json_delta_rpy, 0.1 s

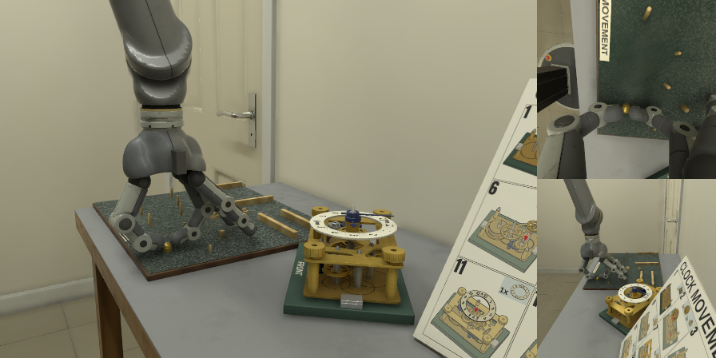R 427 194 19, 0 0 -100, 99 11 0, 8, tips 0 -17 158, 30 124 157, 0 14 160, -30 125 157. Base. Camera 267 -438 267, 45 86 -22, 89 -46 1

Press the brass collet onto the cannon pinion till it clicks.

{"arm": {"grip": 0.03, "thumb": {"thumb_x": 0.0, "thumb_y": -1.5, "thumb_z": -0.6}, "middle": {"middle_x": 0.0, "middle_y": -1.1, "middle_z": -1.0}, "ring": {"ring_x": 0.0, "ring_y": -3.0, "ring_z": 1.1}}}
